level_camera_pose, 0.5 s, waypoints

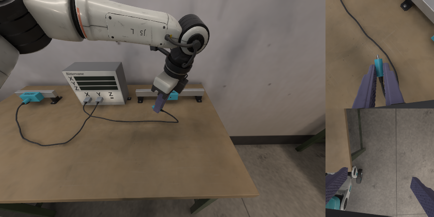R 466 4 198, 0 100 0, 99 0 -17, 128. L -16 293 331, -29 94 17, 51 0 86, 14. Base. Head 10 42. Camera 419, 0 67 74, 100 0 0
R617501300500600500599500483128 L496573333471594517551500586014 B500500500 E500500

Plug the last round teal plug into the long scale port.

R616501300 L503581347489595530594500535000
